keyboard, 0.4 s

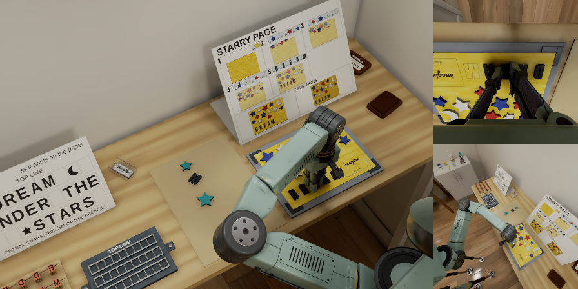R 209 1268 809, -2 100 -1, -88 -2 -48, 14. Base. Camera 2147, -4 80 60, 100 5 0

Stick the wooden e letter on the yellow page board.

> r4 z13
